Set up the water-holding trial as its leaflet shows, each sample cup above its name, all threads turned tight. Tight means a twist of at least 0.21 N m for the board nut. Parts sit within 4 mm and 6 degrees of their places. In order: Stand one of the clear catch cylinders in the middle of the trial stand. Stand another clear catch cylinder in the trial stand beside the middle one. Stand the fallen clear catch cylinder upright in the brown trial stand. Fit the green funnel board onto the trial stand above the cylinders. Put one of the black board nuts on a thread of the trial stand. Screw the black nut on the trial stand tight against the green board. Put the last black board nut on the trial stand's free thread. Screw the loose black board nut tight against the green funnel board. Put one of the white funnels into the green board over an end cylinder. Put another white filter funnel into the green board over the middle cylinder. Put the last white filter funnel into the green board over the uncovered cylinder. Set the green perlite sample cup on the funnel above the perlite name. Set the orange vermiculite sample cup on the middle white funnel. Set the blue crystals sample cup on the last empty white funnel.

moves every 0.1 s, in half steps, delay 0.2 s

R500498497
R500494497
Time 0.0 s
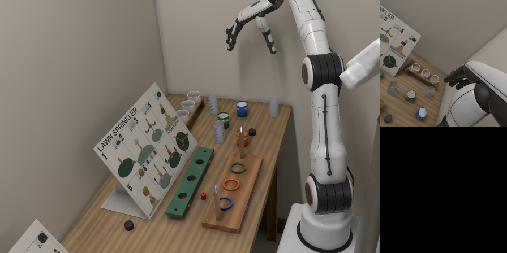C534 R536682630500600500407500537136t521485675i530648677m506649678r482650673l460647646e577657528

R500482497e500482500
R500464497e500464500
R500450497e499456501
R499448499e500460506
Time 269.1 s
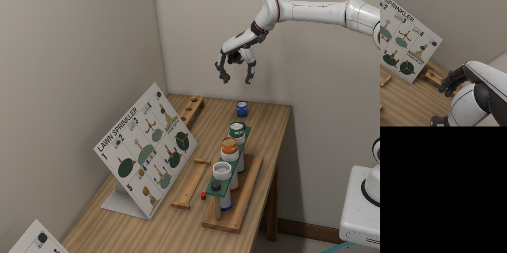C534 R521701609500600499407501537060t521526677i534607678m509607678r486558594l469555585e622630526

R513580565
R513582562
R512584561
R512580558
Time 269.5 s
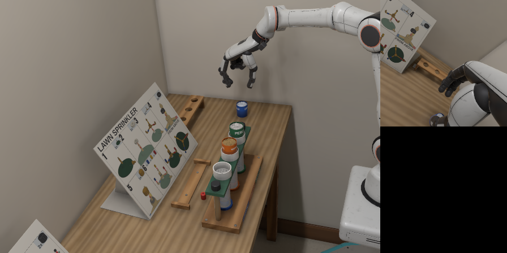C534 R524719627500600499407501537060t521526677i534607678m509607678r486558594l469555585e615635540

R512576555
R510564545
R508548531
R503522514
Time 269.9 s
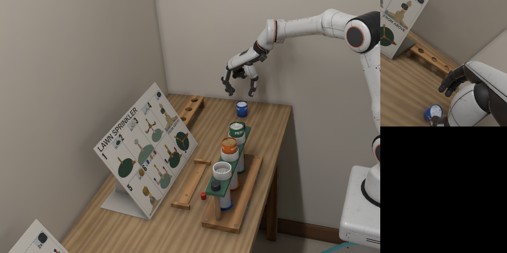C534 R526734639501600499407501537060t521526677i534607678m509607678r486558594l469555585e611639549

hold
hold
hold
hold
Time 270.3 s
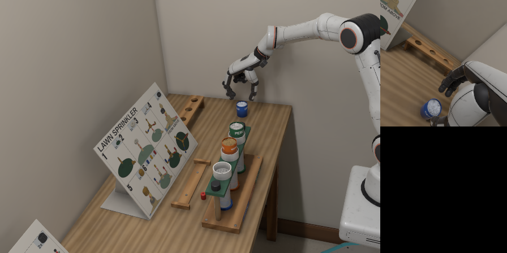C534 R526741644500600499407500537060t521526677i534607678m509607678r486558594l469555585e610642554

hold
R500498497
hold
R501496496
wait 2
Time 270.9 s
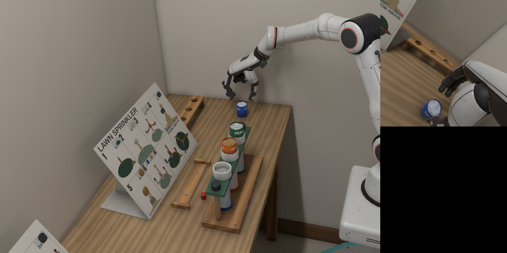C534 R526741644500600500407500537060t521526677i534607678m509607678r486558594l469555585e610642553

R500514497
R499530499
R500540497
R501538499
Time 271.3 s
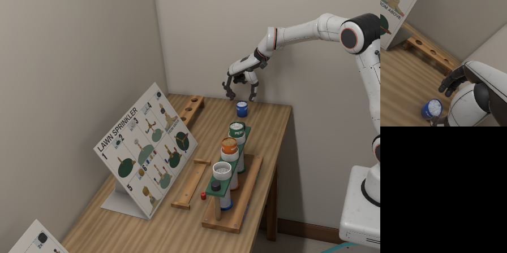C534 R526744643500600499407500538060t521526677i534607678m509607678r486558594l469555585e609642554

R500532497
R501526499
R501512499
R503502497
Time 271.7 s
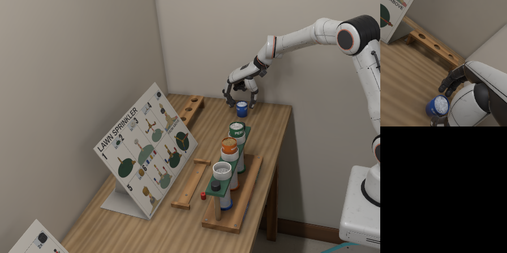C534 R526752643500600499407500537060t521526677i534607678m509607678r486558594l469555585e608644556

hold
hold
Rt500503500i500497500m500497500
Rt500505500i500495500m500495500
Rt500505500i500495500m500495500
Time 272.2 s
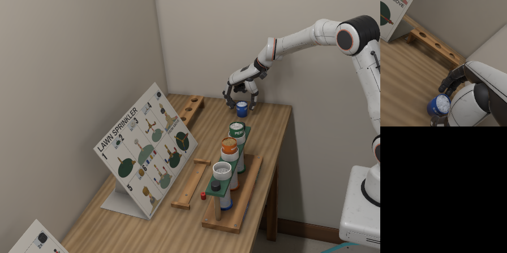C534 R526753643500600500407500537060t521526677i534607678m509607678r486558594l469555585e608644556

Rt500504500i500495500m500495500
Rt500504500i500495500m500495500
Rt500504500i500495500m500495500
Rt500504500i500495500m500495500
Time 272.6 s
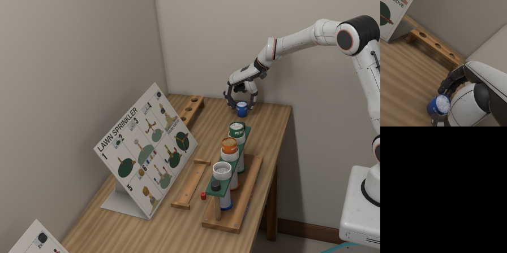C534 R526753643500600500407500537047t522532677i534600678m509600678r486558594l469555585e608644556

Rt499500500i500495500m500499500
Ri500494500
R501498499t500507499i499498500m500496499r500500499l501500499
Rt501514498i499497499m500494498r500500496l501501496
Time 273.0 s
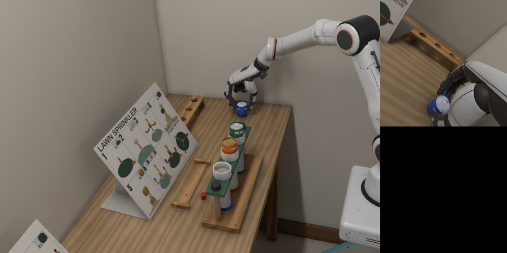C534 R526752643500600500407500537042t521533677i534595678m509597678r486558594l469555585e608644556

Rt502511498i499499499m500496499
R500494497t501511497i499496498m500495498r500500496l501501496
R499478490m500494498r500500496l501501496
R496458482t501511498i499495499r500500496
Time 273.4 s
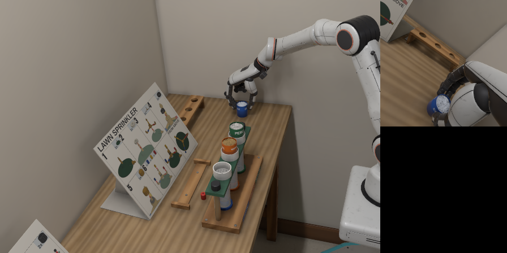C534 R526752643500600500407500537040t522535677i534595678m509597678r486558590l470556581e608644556

R494436465t501512498i499495499r500501496l500501497
R491422447t501514498i499494499m500493498r499501496l500501497
R488412439t501515497i499493498m500492497r499501496l500501497
R489410436r499501496l500501497
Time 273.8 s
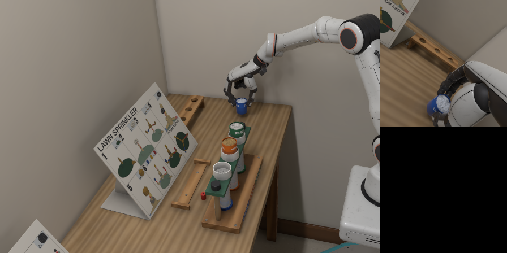C534 R525743638500600500407500537039t522535676i533595678m509596678r486558585l470558576e611639548

R489410436
R489410436r500502498l500501498
R487410438
R487410435
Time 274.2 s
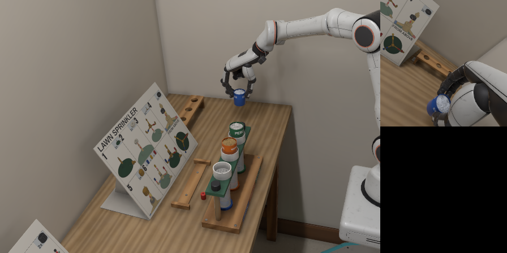C534 R523726626500600500407500538039t522535677i534595678m509596678r486559581l469559573e615634538

R487414432
R486416425
R485426418
R483440411
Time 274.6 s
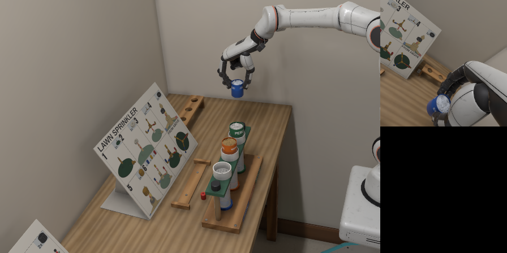C534 R520705610500600500407500538039t522535677i534595678m509596678r486560580l469560572e623629525

R481454402
R479468398
R479482395
R479492395
